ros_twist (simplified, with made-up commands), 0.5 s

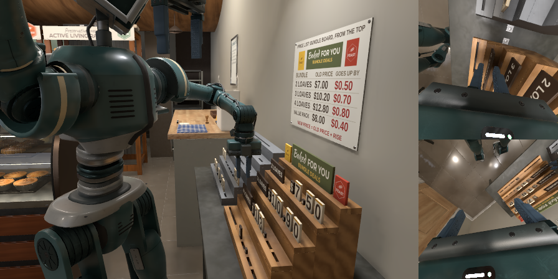R 301 -81 1343, 0 0 -100, 0 100 0, 110. L 301 321 966, 1 0 -100, 87 50 0, 22. Base. Camera 571 -542 1288, -41 89 -22, 91 42 0

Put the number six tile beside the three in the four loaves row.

right_twist: {linear: {x: 0.000, y: 0.000, z: 0.000}, angular: {x: 0.00, y: 0.00, z: 0.00}}
right_gripper: {position: 0.110}
left_twist: {linear: {x: -0.134, y: 0.188, z: -0.015}, angular: {x: 0.00, y: 0.00, z: 0.00}}
left_gripper: {position: 0.022}
cmd_vel: {linear: {x: 0.000, y: 0.000}, angular: {z: 0.000}}
